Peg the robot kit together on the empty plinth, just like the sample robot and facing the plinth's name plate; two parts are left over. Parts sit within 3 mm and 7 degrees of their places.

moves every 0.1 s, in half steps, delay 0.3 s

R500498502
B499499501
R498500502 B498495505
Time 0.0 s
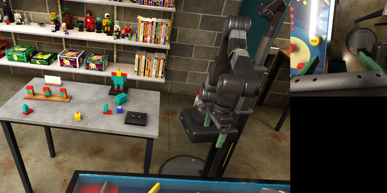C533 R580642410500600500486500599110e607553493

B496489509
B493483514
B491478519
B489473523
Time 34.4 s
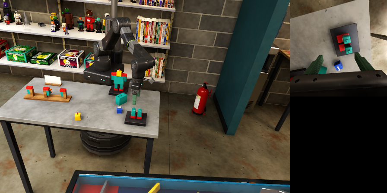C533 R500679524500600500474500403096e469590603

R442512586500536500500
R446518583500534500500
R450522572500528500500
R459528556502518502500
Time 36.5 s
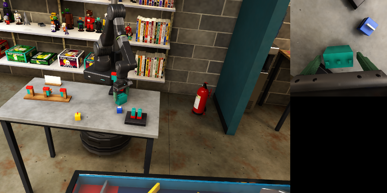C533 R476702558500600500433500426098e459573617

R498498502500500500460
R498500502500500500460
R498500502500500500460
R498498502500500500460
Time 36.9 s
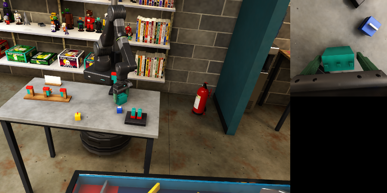C533 R476704558500600500433500426098e460574616

R500498502500500500490
R500498502500500500490
R498498502500500500490
hold
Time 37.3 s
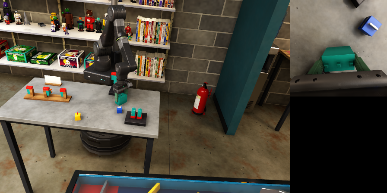C533 R476704558500600500433500426072e460574616

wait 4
R500482500
R502464498500502500500
R508452486500508500500
R517446470500514500500
R530444450500528500500
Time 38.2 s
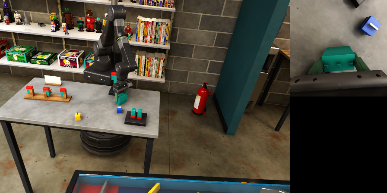C533 R476702558500600500433500426072e459573617

R539446436500544500500
R546448427500552500500
R549448420498554500500
R549450420498556498500
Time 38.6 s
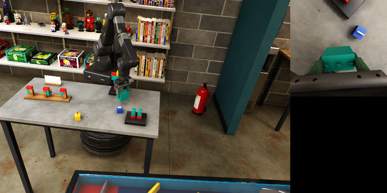C533 R480692551500600500424500435072e458572618

R549452420500556498500
R547456420500552500500
R545464425498546500500
R539478436498532498500
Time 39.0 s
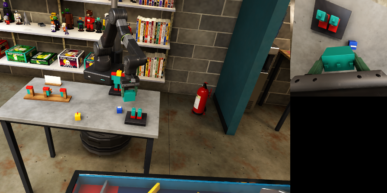C533 R491681534500600500404500472072e463579611

R530494450500518498500
R515512473
R505522493498502500500
R500512502
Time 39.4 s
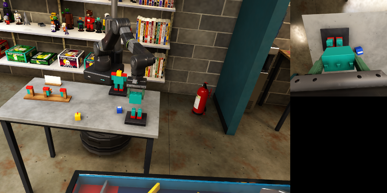C533 R501673517500600500400500506072e469592601

hold
hold
R499508504
R499518504
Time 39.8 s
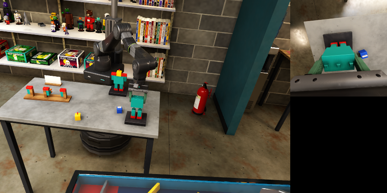C533 R504677513500600500400500509072e471597598

R499520504500498498500
R498516502
R498512502500500500500
R498512502
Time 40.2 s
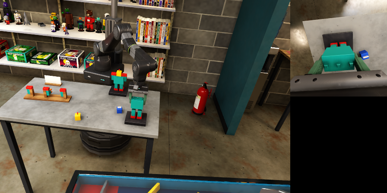C533 R504680513500600500400500509072e471598597

R498510502
R499508504
hold
hold
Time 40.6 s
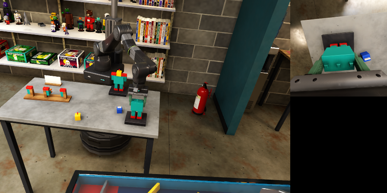C533 R504683513500600500400500509072e472599597

hold
R498498502
hold
hold
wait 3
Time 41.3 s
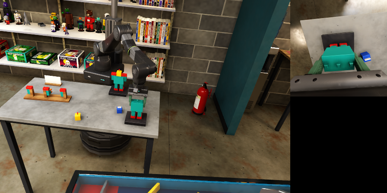C533 R504684513500600500400500509072e472599597

hold
hold
R498498502500500500520
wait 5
R498494502
R499484504
R499470504
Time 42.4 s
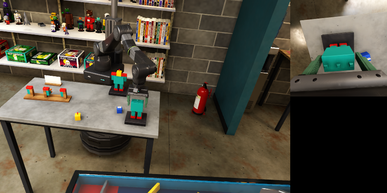C533 R504684513500600500400500509092e472599597

R494450503
R484436501500500500466
R453434500500498500500
R422444498500496500500
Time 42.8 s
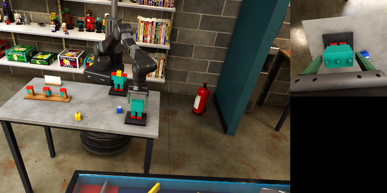C533 R503679513500600500400500509092e471598597

R400462496500492500500
R387482496500490500500
R384498497500490500500
R386512496500490500500
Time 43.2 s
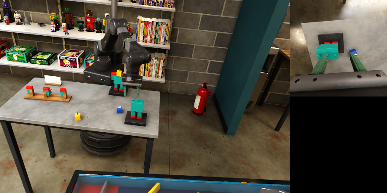C533 R491666512500600500400500506058e465591599

R387522496500490500500
R387528496500490500500
R388534498500490502500
R390540498498490502500
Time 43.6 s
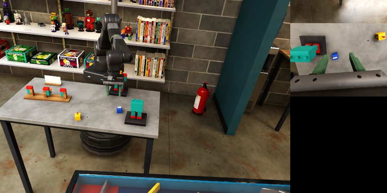C533 R463669511501600500400501497058e449584599

R392542497498490500500
R394544497500490500500
R400546496500492500500
R410544498500494502500
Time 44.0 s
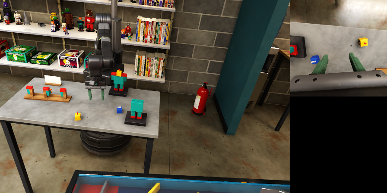C533 R441676509500600500400500490058e441584597

R427542499500496502500
R447538499498498500500
R472532501498498500500
R490524502
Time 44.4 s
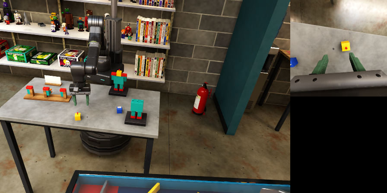C533 R420687508500600501401500484058e431588592

R498512502
hold
R500498502
hold
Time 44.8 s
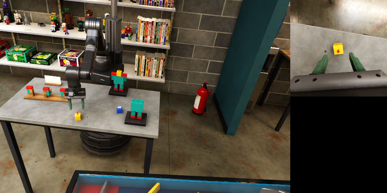C533 R415693508500600500401500483058e428591589

hold
R498500502
R500510500500498500500
R501522496500494500500
R501532496
R500538498500498500500
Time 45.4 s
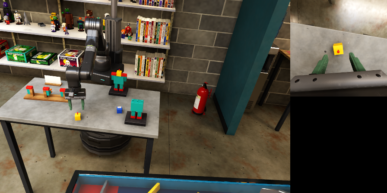C533 R415694508500600500401500483058e428591589

R500538502
R500534502
R498524502
R498516502
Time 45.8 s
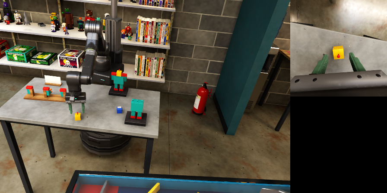C533 R415702507500600500402500480058e428597585

R498506502
hold
hold
R500498502500500500460
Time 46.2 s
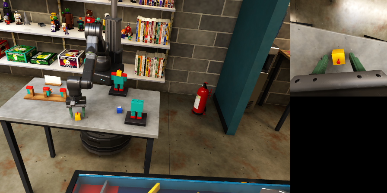C533 R415707507500600500402500480058e428598584

R500498502500500500460
R498498502500500500460
R498498502
R498498502500500500460
R500498502500500500490
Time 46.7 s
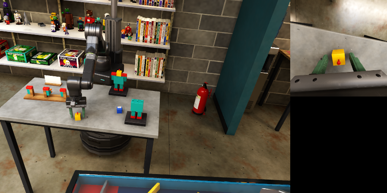C533 R415707507500600500402500480053e428599584

R500498502498500498490
R498498502498500498490
R498498502500500500500
hold
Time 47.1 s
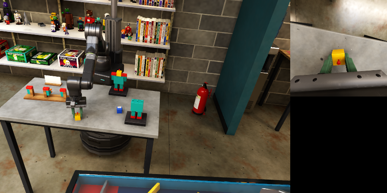C533 R415707507500600500402500480031e428598584

hold
hold
hold
R500484502
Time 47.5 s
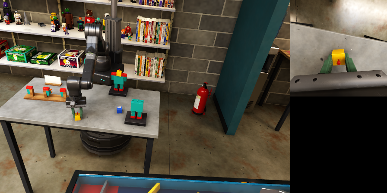C533 R415707507500600500402500480031e428598584

R503468504500498500500
R519454505500496500500
R541448505500492500500
R564444507500480500500
R581444508500468500500
R591442508500460500500
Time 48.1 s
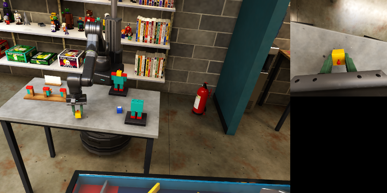C533 R417701507500600500402500479031e429595586

R595444509500454500500
R595446509500452500500
R597448509500450498500
R597448509500450498500
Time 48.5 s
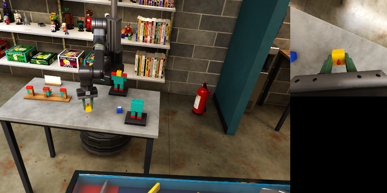C533 R434689508500600500409500458031e437589592

R597448509500452500500
R599450508500452500500
R601452508500450500500
R601454510502450500500
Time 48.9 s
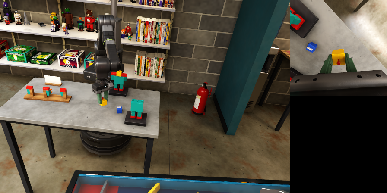C533 R456678510500600500432500427031e447586597

R599458510502452498500
R597462509500458498500
R595468509500466498500
R581486508500478500500
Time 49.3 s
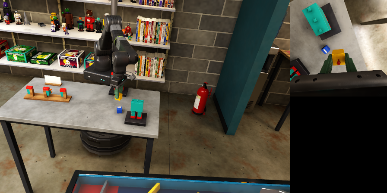C533 R479667511499600500464500407031e457588599

R562500507500490500500
R533514504
R509522503
R498514502
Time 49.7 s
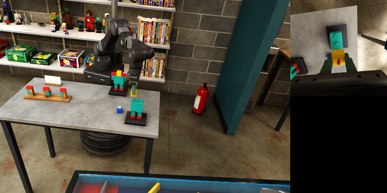C533 R499661513500600500490500401031e468593599

hold
R499498504
hold
hold
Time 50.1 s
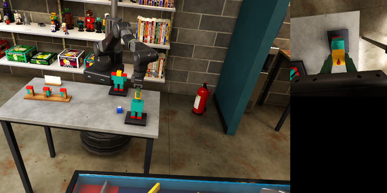C533 R504665513500600501491501400031e470596599

R498506502498498500500
R498516502
R499520504
R499518504
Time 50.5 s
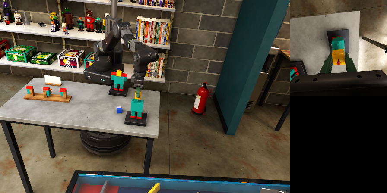C533 R504665513500600500491500400031e470595599

R498514502
R498512502
R498510502
R498508502
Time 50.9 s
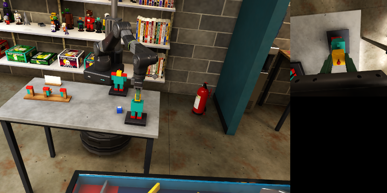C533 R504669513500600500492500400031e470596599

hold
hold
R498498502
hold
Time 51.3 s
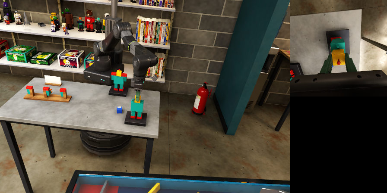C533 R504672513500600500492500400031e471596598

hold
hold
R498498502500500500521
hold
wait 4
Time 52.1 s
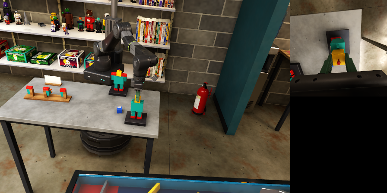C533 R504672513500600500492500400033e471596598

R498492502
R499482504
R491470506
R471464509
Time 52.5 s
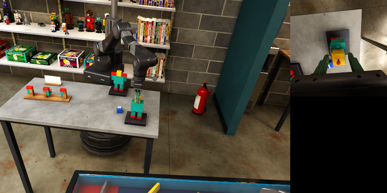C533 R504672513500600500492500400052e471596598

R444468516500500498496
R417480523
R397488529
R388494531
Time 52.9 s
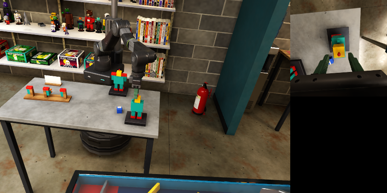C533 R497665515500600500492500400052e466590601

R384498531
R382500532
R382500532500498502500
R382502532
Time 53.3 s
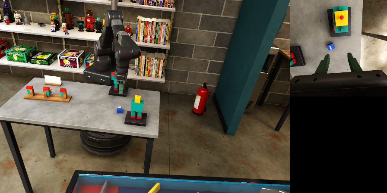C533 R477664520501600500492500400048e456581606

R382504532
R384504531
R384502531
R382504532
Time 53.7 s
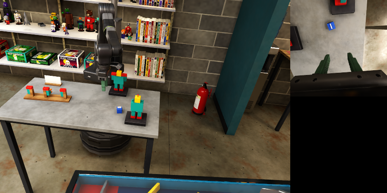C533 R450665526500600500493500400048e444572611

R382506532
R384506531
R384506531500498500500
R384506531
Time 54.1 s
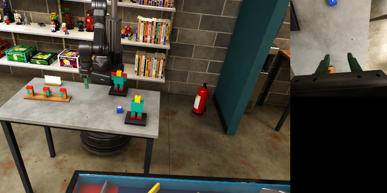C533 R424666533501600500493500400048e432568616

R383506529
R384508531
R384510531
R384510531500498502500
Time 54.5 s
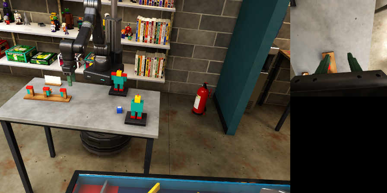C533 R398668539501600500494500400048e421566618

R384510531
R384512531
R385514529
R386516531
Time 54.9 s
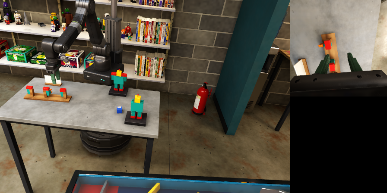C533 R372670545501600500495500400048e410567618

R388516531
R394518529
R405520525
R424524520
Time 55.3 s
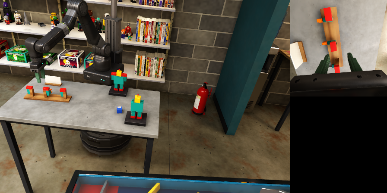C533 R346674551501600500495500400048e397571616

R448526514
R475526509
R493522505
R502510502
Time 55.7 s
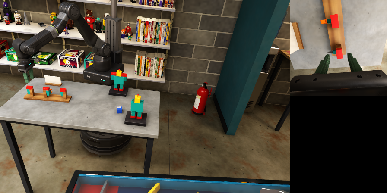C533 R326679556501600500495500400048e385577614

hold
hold
hold
hold
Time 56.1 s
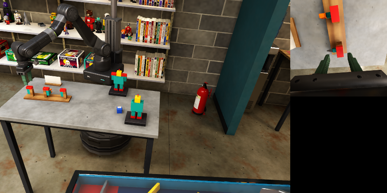C533 R324683557501600500495500400048e382579613

hold
R504500501
hold
R504498499
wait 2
R502512500500496500500
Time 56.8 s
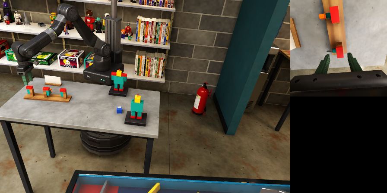C533 R324683557500600500495500400048e383579613

R502526498500492500500
R500532498
R500532500498498502500
R502526502
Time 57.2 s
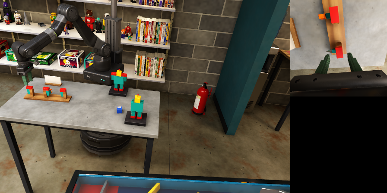C533 R325684556500600500496500400048e382580612

R502516502
R502506502
hold
R502498502500500500460
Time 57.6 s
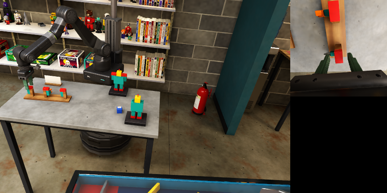C533 R324691556500600500499500400048e381582610

R502498502500500500460
R502498502500500500460
hold
R500498502500500500466
hold
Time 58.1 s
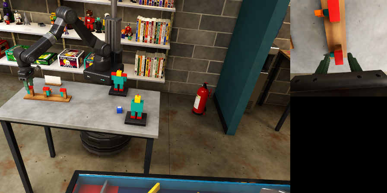C533 R324692556500600500499500400048e381583610

hold
hold
hold
R502498500
